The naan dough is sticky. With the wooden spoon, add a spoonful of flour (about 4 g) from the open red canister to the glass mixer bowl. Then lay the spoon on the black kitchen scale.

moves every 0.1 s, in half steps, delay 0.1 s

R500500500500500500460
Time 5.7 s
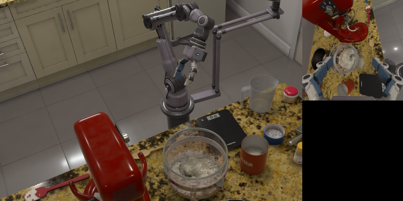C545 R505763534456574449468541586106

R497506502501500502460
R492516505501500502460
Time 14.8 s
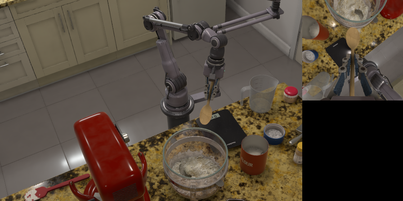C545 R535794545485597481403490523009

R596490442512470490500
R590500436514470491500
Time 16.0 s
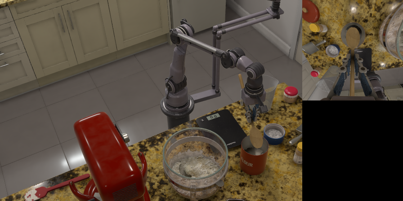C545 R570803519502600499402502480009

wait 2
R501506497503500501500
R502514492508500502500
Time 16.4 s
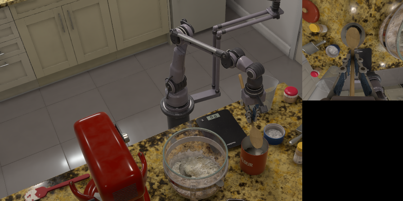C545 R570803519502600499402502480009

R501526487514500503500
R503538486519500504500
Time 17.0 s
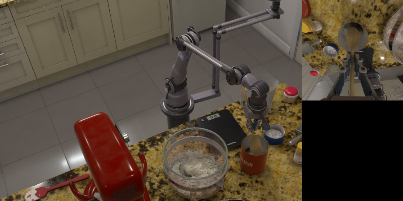C545 R571815515498599515402501480009

R503550482519500504500
R503544482519500504500
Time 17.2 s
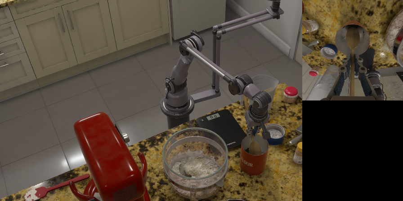C545 R571821513497597522402501481009

R503534486
R504526491506500501500
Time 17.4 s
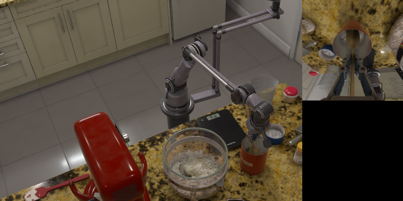C545 R572826511495595529402501481009

R502518492500500500500
R500510493497500499500
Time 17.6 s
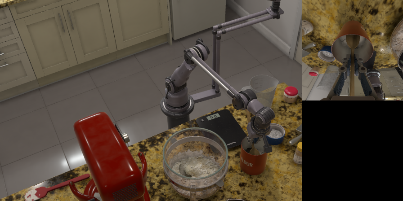C545 R572829510495595531402501481009

R501506497492500498500
R500502500489500498500
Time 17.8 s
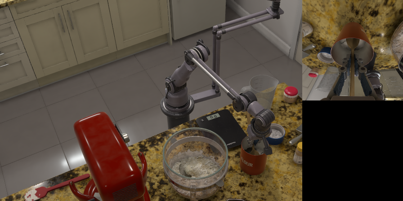C545 R572830510495595530402501481009

R500496504486500497500
R498490508483500496500
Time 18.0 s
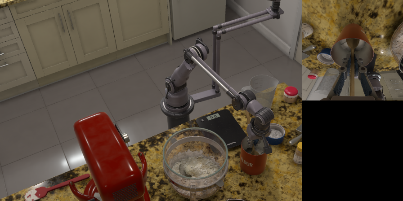C545 R572830510496597525402501481009

R497480514481500496500
R496472517479500497500
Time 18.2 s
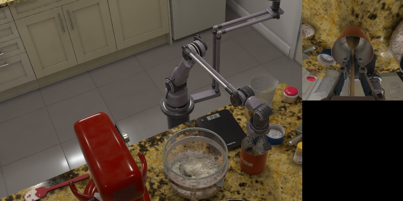C545 R572829510497598521402501480009

R497470521473500495500
R494472525467500493500
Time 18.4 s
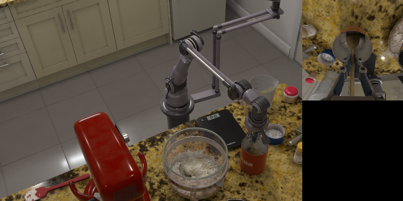C545 R572826512499599513402501480009

R494476528464500492500
R494482528464500492500
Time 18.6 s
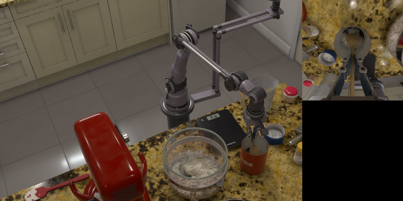C545 R571823515501600501402501480009

R495488529464500492500
R493490530464500492500
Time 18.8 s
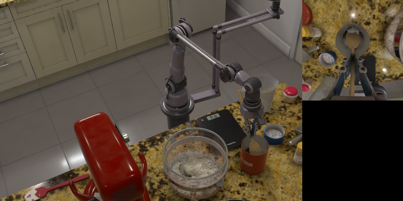C545 R570821518504599488402502480009

R492490529464500492500
R494490528464500492500
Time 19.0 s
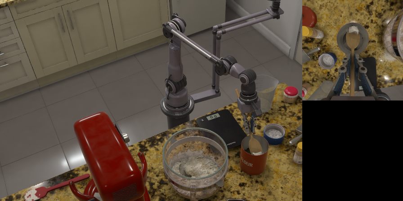C545 R570820521507596474402502479009

R496494524467500493500
R496500519470500493500
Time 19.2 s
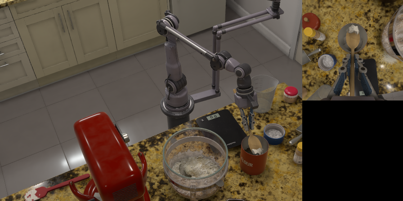C545 R569819524510592461402502479009

R498502511478500495500
hold
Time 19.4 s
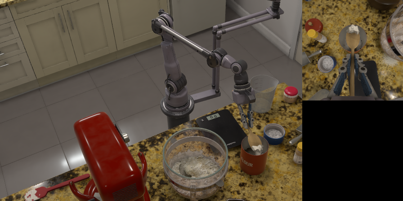C545 R569819526513586451402502479009

hold
hold
